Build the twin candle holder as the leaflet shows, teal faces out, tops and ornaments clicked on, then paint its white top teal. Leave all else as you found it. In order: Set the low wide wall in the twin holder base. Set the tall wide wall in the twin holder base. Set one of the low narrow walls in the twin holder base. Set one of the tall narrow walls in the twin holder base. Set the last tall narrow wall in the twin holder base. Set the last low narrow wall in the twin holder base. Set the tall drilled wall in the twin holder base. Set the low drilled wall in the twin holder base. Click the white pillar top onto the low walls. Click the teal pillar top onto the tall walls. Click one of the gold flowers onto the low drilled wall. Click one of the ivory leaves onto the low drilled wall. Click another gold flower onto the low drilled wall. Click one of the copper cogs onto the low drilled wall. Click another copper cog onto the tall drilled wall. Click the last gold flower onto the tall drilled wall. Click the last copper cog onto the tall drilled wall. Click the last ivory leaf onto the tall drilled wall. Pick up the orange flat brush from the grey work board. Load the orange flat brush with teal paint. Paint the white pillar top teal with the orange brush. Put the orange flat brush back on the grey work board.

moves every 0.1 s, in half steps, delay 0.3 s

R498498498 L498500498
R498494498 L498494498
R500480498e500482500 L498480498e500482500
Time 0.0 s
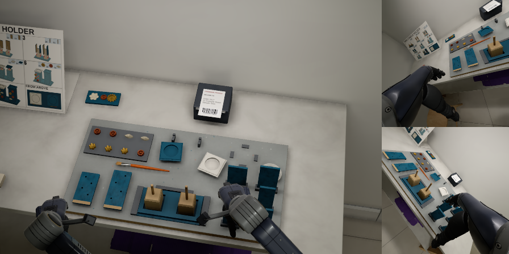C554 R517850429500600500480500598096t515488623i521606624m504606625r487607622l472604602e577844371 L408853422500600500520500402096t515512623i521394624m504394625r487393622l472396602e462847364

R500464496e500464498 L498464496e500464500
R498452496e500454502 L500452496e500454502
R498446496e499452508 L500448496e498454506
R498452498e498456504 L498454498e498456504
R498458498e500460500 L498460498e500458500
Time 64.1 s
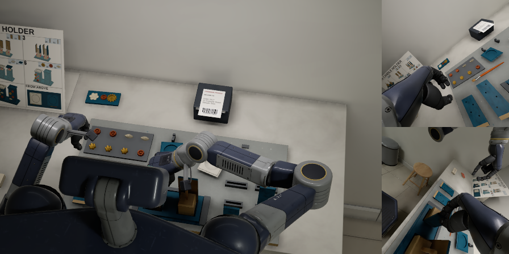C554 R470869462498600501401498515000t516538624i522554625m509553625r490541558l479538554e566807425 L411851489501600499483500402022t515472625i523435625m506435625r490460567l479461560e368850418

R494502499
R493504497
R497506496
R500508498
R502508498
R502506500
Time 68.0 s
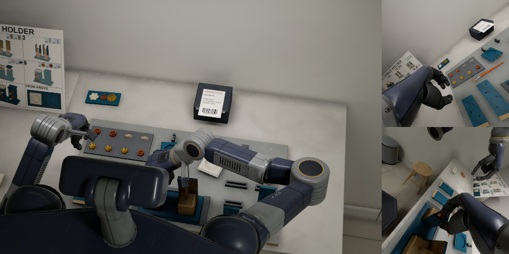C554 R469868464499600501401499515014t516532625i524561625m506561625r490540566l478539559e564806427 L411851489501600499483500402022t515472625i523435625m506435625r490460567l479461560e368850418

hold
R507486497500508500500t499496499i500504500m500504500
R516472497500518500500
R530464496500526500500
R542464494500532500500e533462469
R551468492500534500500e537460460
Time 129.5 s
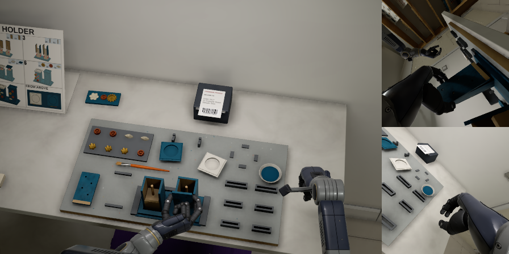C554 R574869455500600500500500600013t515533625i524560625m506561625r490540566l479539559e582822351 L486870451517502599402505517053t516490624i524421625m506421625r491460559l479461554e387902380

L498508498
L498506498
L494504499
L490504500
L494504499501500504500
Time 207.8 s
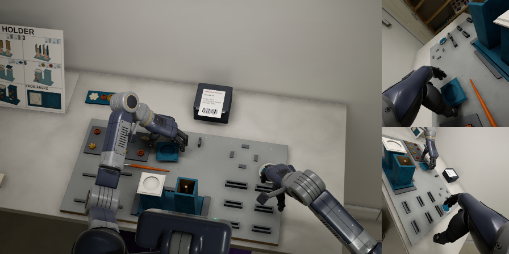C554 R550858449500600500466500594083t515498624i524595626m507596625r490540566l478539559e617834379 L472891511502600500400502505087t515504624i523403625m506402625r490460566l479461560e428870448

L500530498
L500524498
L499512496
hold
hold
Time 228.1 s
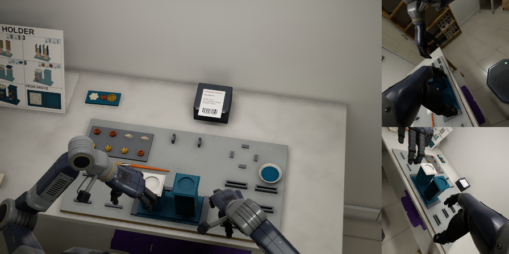C554 R514858429501600500465500594083t515498624i524595626m507596625r490540566l478539559e582834360 L452856440500600500401500517082t515502624i524405626m506405625r490460566l479460559e374855429

hold
hold
hold
hold
hold
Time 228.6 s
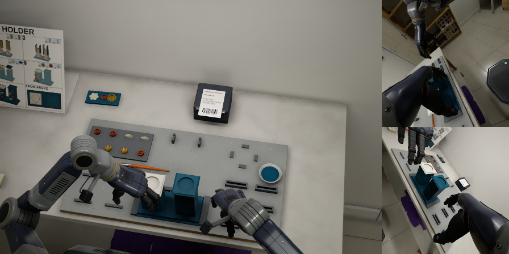C554 R514858429500600500465500594083t515498624i524595626m507596625r490540566l478539559e583834360 L453856440500600500401500517082t515502624i524405626m506405625r490460566l479460559e374855429

L492496510500492500500t500492500i500507500m500507500
L484496525500482500500t500488500i500511500m500512500
L477504543500472500500t500488500i500511500m500512500
L471512554500464500500t500489500i500511500m500512500
L470518558500462500500t500490500i500512500m500512500
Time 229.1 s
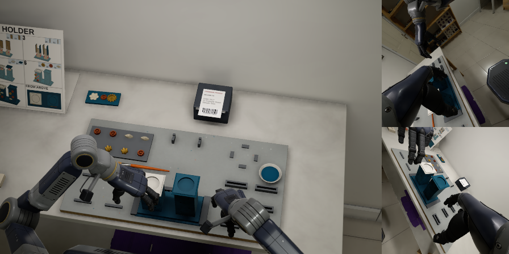C554 R515858429500600500465500594083t515498624i524595626m507596625r490540566l478539559e582834360 L453855441500600500401500515079t515500624i524406626m506406625r490460566l479460559e374855429

L472524558502462500500t499490500i500511500m500510500
L474528558502462500500t500492500i500506500m500505500
L474528558500462500500t500498500i500503500m500503500e485508486
L476528559500462500500t500501500m500501500e486506488
L476528559502464500500t500493499i499505499m500505499r500500499
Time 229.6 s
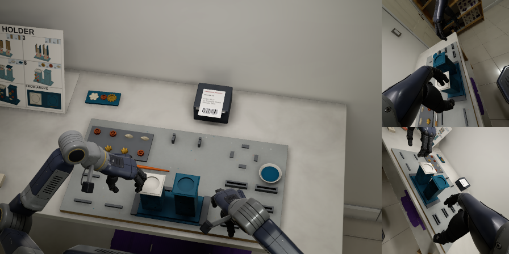C554 R515858430500600500466500594083t515498624i524595626m507596625r490540566l478539559e582834360 L446859455500600500402500483042t515483625i524426626m506426625r490460566l479460559e369857425

L478530559502464500500t500498500i500501500m500501500r499500500
L480532559502462500500m500499500
L482532558502462500500
L482530558500462502500i500499500m500499500
L486532557500462502500
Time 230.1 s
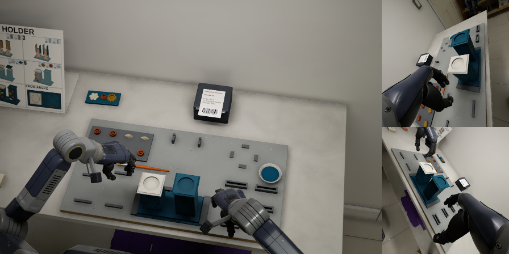C554 R515858430500600500465500594083t515498624i524595626m507596625r490540566l478539559e582834360 L439868472500600500414500449030t515476624i523431625m506431625r490460566l479460559e366860422

L489532559502462500500r501500500
L492532558502462500500e514498510
L495532560502462500500
L499532559502462500500
L503534558500462500500
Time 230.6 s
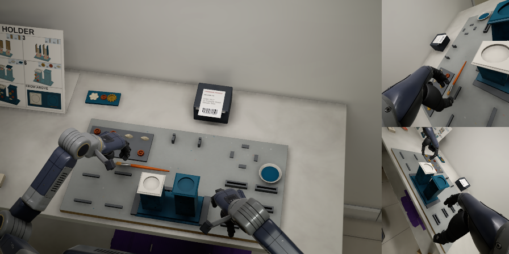C554 R515858430500600500466500594083t515498624i524595626m507596625r490540566l478539559e582834360 L435877489500600500438500422034t515478625i524429625m506429625r490460566l479460559e369863422

L508532555500466502500
L511526549502468502500
L511518537502474500500
L509512525502484500500
L504504511502492500500
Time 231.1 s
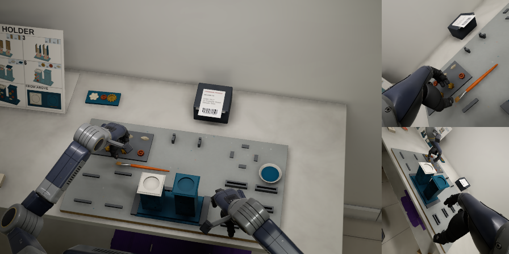C554 R515858430500600500466500594083t515498624i524595626m507596625r490540566l478539559e582834360 L435886506500600499469499405034t515478625i524429625m506429625r491460566l479460559e376861427

L502500502
L500498498
hold
hold
L498516498
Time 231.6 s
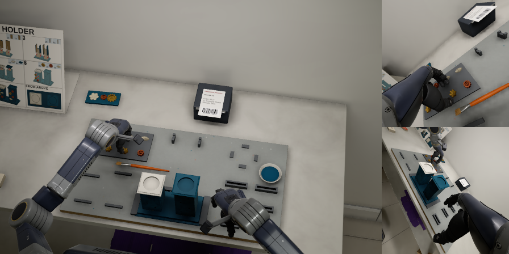C554 R515858429500600500465500594083t515498624i524595626m507596625r490540566l478539559e582834360 L437890512500600500482500402034t515478625i524429625m506429625r491460566l479460559e382861430

L498530498
L498534498
L498530498e499508496
L498516498
hold
hold
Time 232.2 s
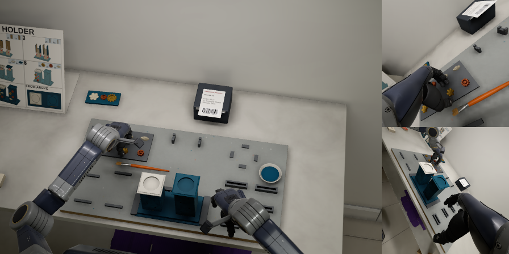C554 R515858430500600500466500594083t515498624i524595626m507596625r490540566l478539559e582834360 L436895512500600500482500402034t515478625i524429625m506429625r491460566l479460559e382863428

hold
Lt500494500i500505500m500505500
hold
Li500506500m500505500
Lt500495500i500506500m500505500
L500502498t500495500i500505500m500505500
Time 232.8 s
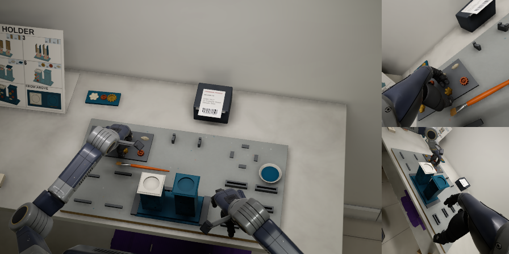C554 R515858430500600500466500594083t515498624i524595626m507596625r490540566l478539559e582834360 L436897512500600500482500402029t515475625i524431626m506431625r491460566l479460559e381864428

Lt500494500i500506500m500505500
Lt500493500i500506500m500505500
Lt500493500i500501500m500500499
Lt500495498i499502499m500502499
Lt501491497i499504498m500504498r500500499l500500499
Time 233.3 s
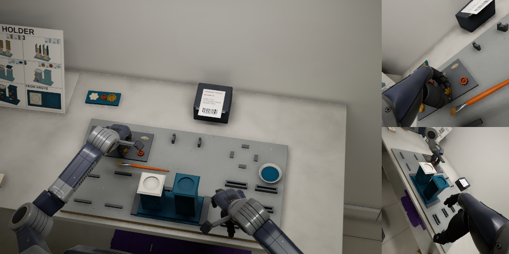C554 R515858429500600500465500594083t515498624i524595626m507596625r490540566l478539559e582834360 L436897512500600500482500402017t515470625i524439626m506438626r491460566l479460559e381864428

Lt501488496i499507498m500506498r500500497l500500497
Lt501487496i499507498m500506498
Lr500500497
Lm500506498r500500497l501499498
Ll501499498
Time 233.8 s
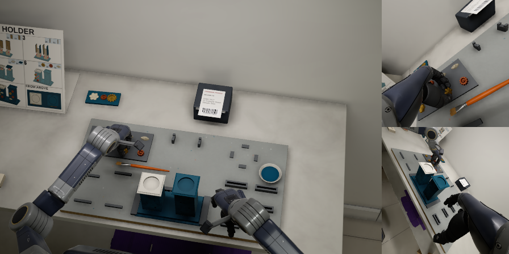C554 R515858429500600500465500594083t515498624i524595626m507596625r490540566l478539559e582834361 L436897512500600500482500402014t515469625i524440625m506439625r491460564l479460557e381864428

Lr499500497l500499498
hold
Lt501494498i499503499m500503499r500500499
Lt500499500i500501500m500501500r501500501l501500501
Lt500502500i500498500m500498500
Lt500503500i500497500m500497500
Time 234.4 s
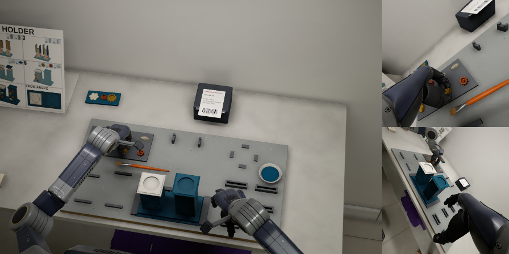C554 R515858429500600500466500594083t515498624i524595626m507596625r490540566l478539559e582834360 L436897512500600500482500402014t515468624i524441625m507439625r490460560l479459554e381864428

Lt500503500i500496500m500496500
Lt500503500
Lt500503500
Lt500503500i500498500
Lt500503500m500499500
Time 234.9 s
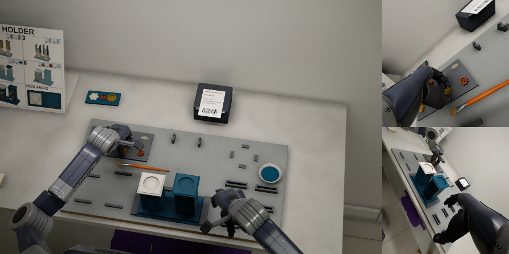C554 R515858430500600500466500594083t515498624i524595626m507596625r490540566l478539559e582834360 L436897512500600500482500402019t515470624i524438625m507435625r491460561l479459555e381864428

Li500498500
L498500498
L498498498t500502501m500499500
L496498499t500498500i500501500m500501500r499500505l500502505
L498500498t501489498i499505499m500505498r499500503l500501503
Lt500498500i500499500m500501500r499500502
Li500498500r500500502l500500502
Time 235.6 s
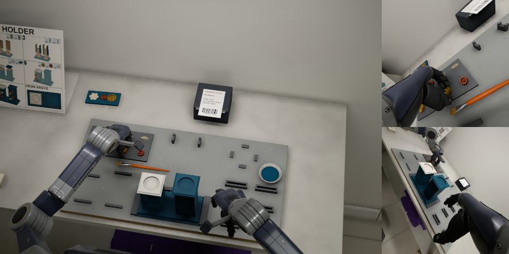C554 R515858430500600500466500594083t515498624i524595626m507596625r490540566l478539559e582834360 L436897512500600500482500402024t515474624i524435625m507434625r491460561l479459555e381864428

hold
hold
Lt500497500i500504500m500505500
L498500498t500496500
Li500504500m500505500
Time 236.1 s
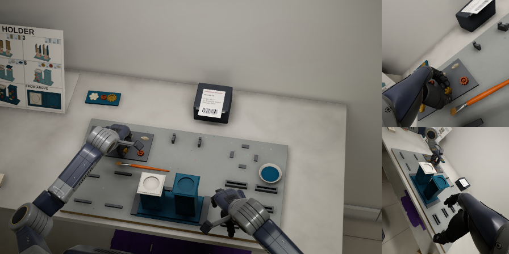C554 R515858430500600500465500594083t515498624i524595626m507596625r490540566l478539559e582834360 L436897512500600500482500402020t515470624i524435625m507435625r490460566l479461560e381864428

Lt500501500i500505500m500499500
Lt500497499i500501500m500502499l500500499
Lt500492498i499502499m499504498r500499498l500500498
Lt501487496i499503498m499506497r500500497l500500497
Li499504498m500506498
Lr500500497l501500497
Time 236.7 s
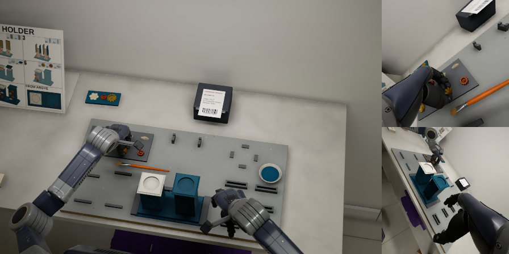C554 R515858430500600500466500594083t515498624i524595626m507596625r490540566l478539559e582834360 L436897512500600500482500402016t515470624i524439626m507438625r490460566l479461560e381864428

Lt500490497r500500497
Lr500500497l501499498
Lr500500497l500500498
hold
Lm499504498l501501500
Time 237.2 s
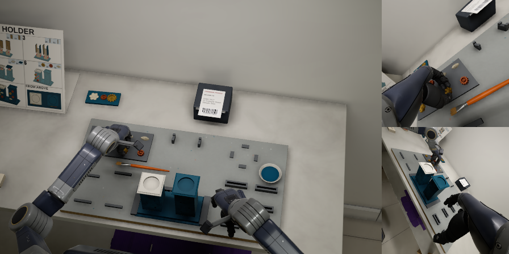C554 R515858429500600500465500594083t515498624i524595626m507596625r490540566l478539559e582834360 L436897512500600500482500402014t516468624i524439625m507439625r491460561l479460555e381864428

hold
hold
Ll501501501
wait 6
L500486498
L500474498
L500470498
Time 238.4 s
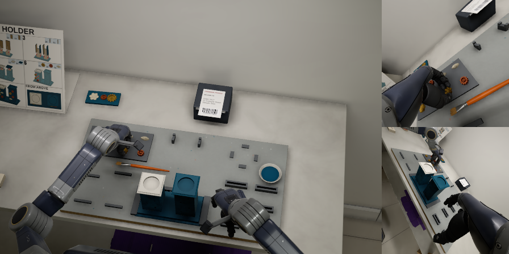C554 R515858429500600500466500594083t515498624i524595626m507596625r490540566l478539559e582834360 L436897512500600500482500402014t516468624i524439625m506439625r491460559l480462555e381864428

L500474498
L500484498
hold
hold
hold
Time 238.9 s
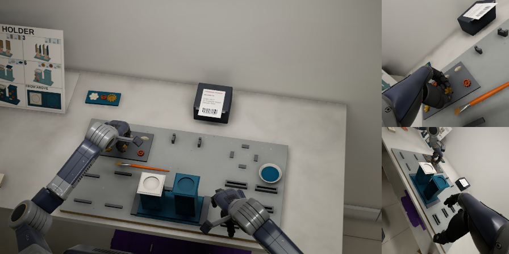C554 R515858430500600500465500594083t515498624i524595626m507596625r490540566l478539559e582834360 L436891512500600500482500402014t516467624i524439625m506438625r491460559l480462555e381862429

R486486513500492500500t500509500i500493500m500492500 L496494489503506506500
R473476527500482500500t500513500i500489500m500488500 L494490479508512513500
R456476547500474500500t500512500i500489500m500488500 L492488469513518518500
R443482563500470500500t500511500i500490500m500488500 L489486463514524520500
R436490571502466500500t500499500i500498500m500497500e464488592 L490486459514526522500e466500484
R434498571502466500500t501512499i500495500m500494499r500500499 L490486457515526524500
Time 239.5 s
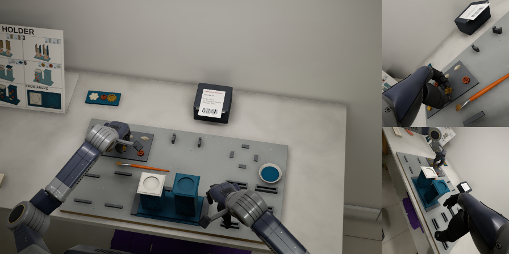C554 R511855434500600500457500590065t515507624i524587626m507587625r490540566l478539559e581833366 L435890510494600505476503403014t516467624i524439625m506438625r491460559l480462555e380862428

R437504569502468500500t500501500m500496500r500500501 L492486455517526523500
R443510564500468500500t500504500i500495500 L494488454517526523500
R458518546500474500500t500507499i500495499m500496499r499500500 L494490454514526522500
R473524527502484502500t502528493i499486497m499488496r500500497l500501498 L494490454514526522500
R488524510502492502500t500505499i500496499m500497499r500500499l501500500 L493490452515524524500e470496481
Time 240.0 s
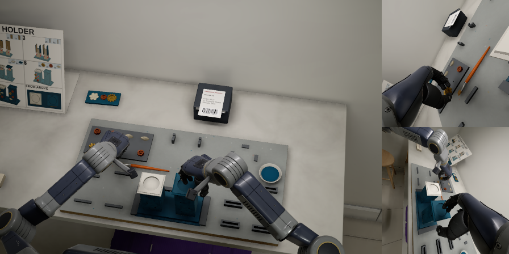C554 R493854453501600499431501573046t515517624i524578626m507577625r490540566l478539559e571831389 L432886499476594523452509413014t516467624i524439625m506438625r491460559l480462555e371863423

R498520500t499492502i500503501m500503502r500500501 L495490452515524524500e470492483
R502514498l500500502 L496492454517526523500e470494479
R502510498m500504501r500500501l500500501 L496494454517526523500
R500508498 L498494454515526524500
R500510498 L500494455514526522500
